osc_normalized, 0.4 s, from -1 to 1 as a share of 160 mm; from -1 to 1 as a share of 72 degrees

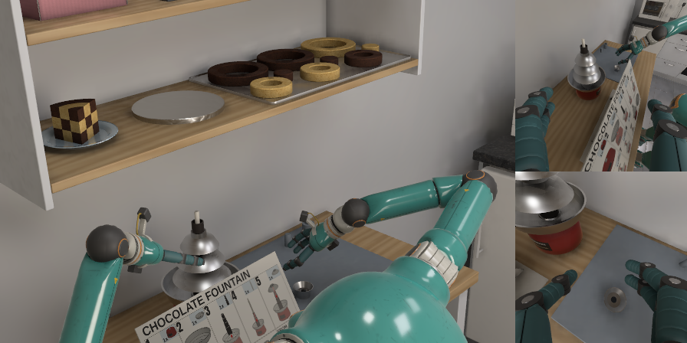R 472 -281 1021, 68 30 -67, 51 -85 13, 67, tips 0 -42 146, 12 41 147, -12 41 147. L 385 181 1253, 35 -75 -55, -91 -42 0, 126, tips 0 75 145, 12 -74 147, -12 -74 147. Base. Camera -709 924 2002, 67 -62 -40, -69 -72 -4

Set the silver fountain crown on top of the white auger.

[-0.049, -0.286, -0.382, -0.029, -0.026, 0.050, -0.06, 0.000, 0.000, 0.000, 0.000, 0.000, 0.000, 0.000, 0.000, 0.000, 0.000, 0.000, 0.000, 0.000, 0.000, 0.000, -1.00, 0.000, 0.000, 0.000, 0.000, 0.000, 0.000, 0.000, 0.000, 0.000, 0.000, 0.000, 0.000]
